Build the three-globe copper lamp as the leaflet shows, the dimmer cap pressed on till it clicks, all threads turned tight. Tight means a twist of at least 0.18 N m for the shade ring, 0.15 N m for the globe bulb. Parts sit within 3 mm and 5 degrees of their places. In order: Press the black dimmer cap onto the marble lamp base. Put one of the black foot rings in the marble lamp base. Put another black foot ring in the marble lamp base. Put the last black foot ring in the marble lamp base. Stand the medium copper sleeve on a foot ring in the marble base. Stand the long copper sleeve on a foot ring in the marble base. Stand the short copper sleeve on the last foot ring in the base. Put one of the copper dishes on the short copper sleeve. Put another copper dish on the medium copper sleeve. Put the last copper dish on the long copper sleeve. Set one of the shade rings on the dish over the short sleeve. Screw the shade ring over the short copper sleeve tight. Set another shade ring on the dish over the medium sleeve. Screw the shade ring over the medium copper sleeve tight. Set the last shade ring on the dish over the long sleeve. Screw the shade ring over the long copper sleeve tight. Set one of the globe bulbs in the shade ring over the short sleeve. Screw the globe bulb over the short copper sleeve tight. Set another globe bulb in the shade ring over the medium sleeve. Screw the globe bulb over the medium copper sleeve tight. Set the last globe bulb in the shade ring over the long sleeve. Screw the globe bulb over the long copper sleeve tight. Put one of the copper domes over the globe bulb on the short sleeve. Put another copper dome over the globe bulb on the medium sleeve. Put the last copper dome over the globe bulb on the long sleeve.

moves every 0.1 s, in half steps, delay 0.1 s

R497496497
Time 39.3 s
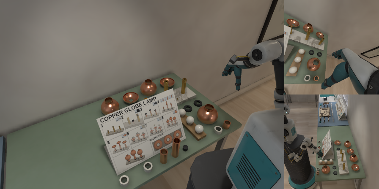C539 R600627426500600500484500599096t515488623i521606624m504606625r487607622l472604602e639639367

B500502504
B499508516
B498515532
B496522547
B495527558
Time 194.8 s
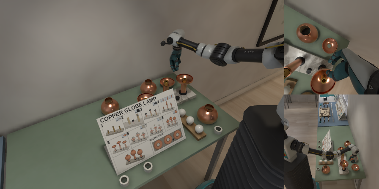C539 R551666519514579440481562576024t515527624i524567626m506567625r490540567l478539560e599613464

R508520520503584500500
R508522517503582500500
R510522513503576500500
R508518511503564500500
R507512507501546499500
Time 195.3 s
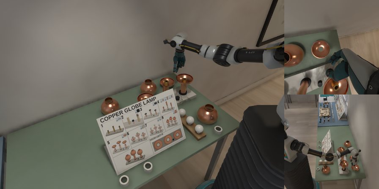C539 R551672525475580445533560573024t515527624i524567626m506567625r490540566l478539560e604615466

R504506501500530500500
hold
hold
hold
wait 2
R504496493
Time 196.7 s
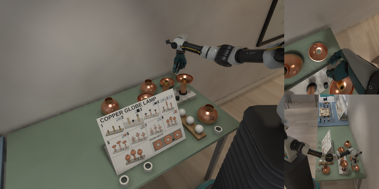C539 R551674526465580451546560566024t515527624i524567626m506567625r490540566l478539560e606616466

Re507516507
Re507518507
Re508520509
Re508524511
R501492496e510524513
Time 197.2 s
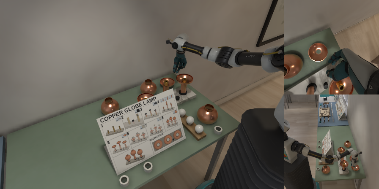C539 R551674526465580451546560566024t515527624i524567626m506567625r490540566l478539560e609620468

Re508526514
Re508526514
Re508526514
Re503516508
Re504518510
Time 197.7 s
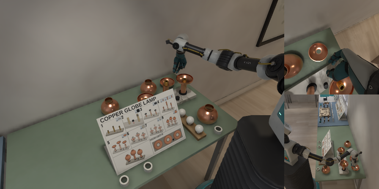C539 R551674526466580451546560566024t515527624i524567626m506567625r490540566l478539560e612627471

Re510534516
Re503518508
R503492497e506516511
Re507528510
Re506524511
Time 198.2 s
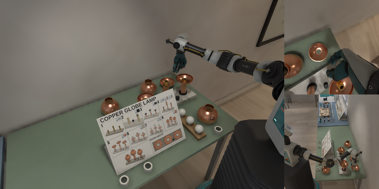C539 R551674526465580451546560566024t515527624i524567626m506567625r490540566l478539560e614630474

Re503520511
Re501516507
R504496496e500514506
R504496496
Re497510500
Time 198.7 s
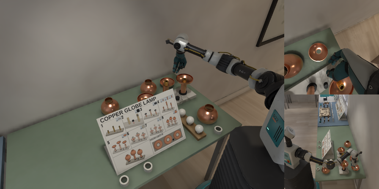C539 R551673526465580451546560566024t515527624i524567626m506567625r490540566l478539560e616635476

hold
hold
hold
hold
R504500496500502500500
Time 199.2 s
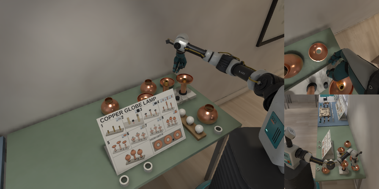C539 R551673526465580451546560566024t515527624i524567626m506567625r490540566l478539560e616635477

R504506501501508499500
R508512509501516499500
R511526517501532499500
R517538528501546499500
R523550531503562497500
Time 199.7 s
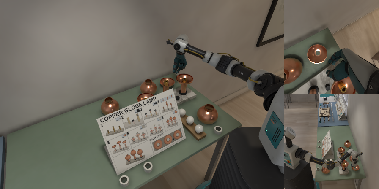C539 R551676528461581455553559561024t515527624i524567626m506567625r490540566l478539560e615636476

R525554528503572497500
R527554521503576497500
R524548513503570497500
R518540507501558499500
R514532503501542499500
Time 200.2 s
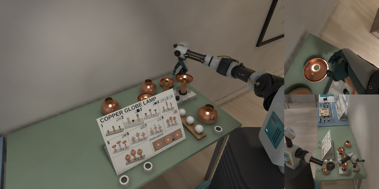C539 R556690537445582484579557523024t515527624i524567626m506567625r490540566l478539560e617640476

R508526500501524499500
R506522497
R503512494
hold
hold
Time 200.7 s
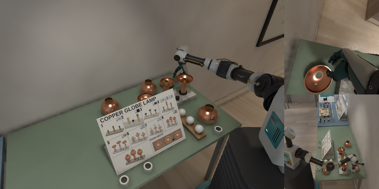C539 R557697538444583496582556507024t515527624i524567626m506567625r490540566l478539560e616643474

R504496496
hold
R501502496
R497510494499500501500
R490522493
R487532493
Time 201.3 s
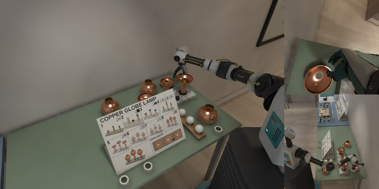C539 R557698538444582496582557507024t515527624i524567626m506567625r490540566l478539560e615644474

R487534493
R489530494
R494520494500500500500t500504500i500493499m500496500
R497508494
Rt500504500i500494499m500495500
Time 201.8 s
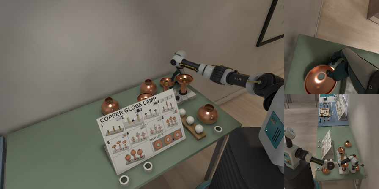C539 R553706538443582495582557507022t515528624i524565626m506566625r490540566l478539560e607650470

R501496496t500503500i500496500m500495500
Rt500503500i500496500m500495500
Rt500503500i500496500m500495500
Rt500504500i500496500m500495500
Ri500496500m500495500
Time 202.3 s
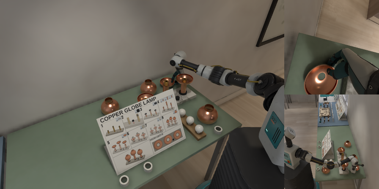C539 R553707538443582495582557507008t515534624i524556625m506558625r490540566l478539560e605650469

Rt500504500i500496500m500495500
Rt499504500i500496500m500496500
Rt499504500
R504494496t500502499i499499499l501500499
R504482496t501506497i499497498m500496497r500500499l501500498
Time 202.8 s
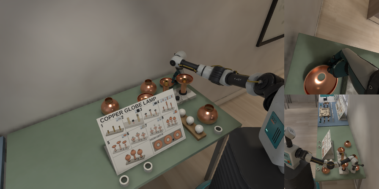C539 R553707538443582495582557507000t515538625i524552626m506552626r490540566l478539560e605650469

R504466496t501511496i498495498m499494497r500500497l501500497
R501436496500492500500m499495497
R499408496500482500500r500500497l501500497
R493380493501462501500i499494497r500500497
R490366493501442501500l500500498
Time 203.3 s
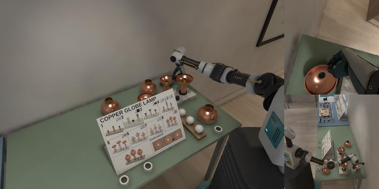C539 R552696538444582492582557511000t515539624i523552626m506551625r490540563l479539557e607646471

R492368494500428500500r500500497l500500498
R494384494499424501500
R500396492500420500500i498495498r500501497l500501498
R509404494501418501500
R520410494500416500500
